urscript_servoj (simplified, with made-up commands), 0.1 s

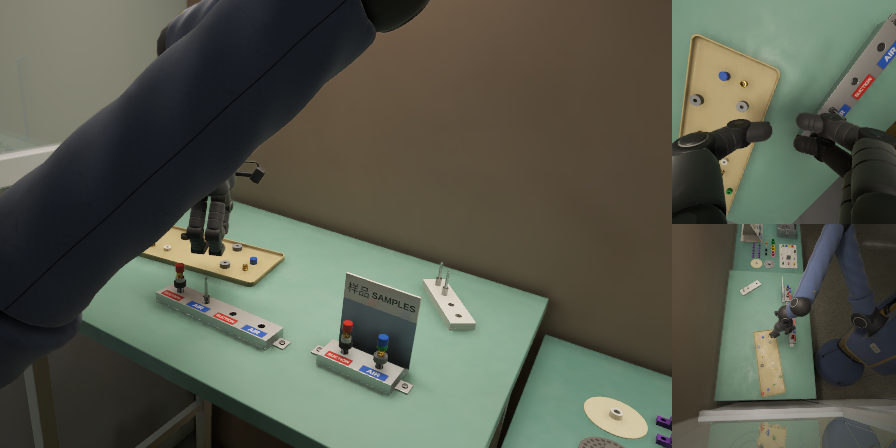R joints 4 134 -2 123 -65 37 -32, 501 -553 85, 0 0 -100, -95 32 0, 26, tips 0 -26 159, 15 23 160, -15 23 160. Torso joints 433. Base. Camera -394 -479 501, 88 -30 -37, -28 -95 9
servoj([0.0777, 2.3364, -0.0375, 2.1528, -1.1340, 0.6475, -0.5596])
rq_move(211)
set_thumb([0.000, -0.026, 0.159])
set_index([0.015, 0.023, 0.160])
set_middle([-0.015, 0.023, 0.160])
set_torso([0.433])
set_base([0.000, 0.000, 0.0000])

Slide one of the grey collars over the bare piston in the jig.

servoj([-0.0383, 2.3403, -0.0085, 2.0588, -1.0951, 0.6219, -0.8899])
rq_move(212)
set_thumb([0.000, -0.025, 0.159])
set_index([0.015, 0.024, 0.160])
set_base([0.000, 0.000, -0.0002])
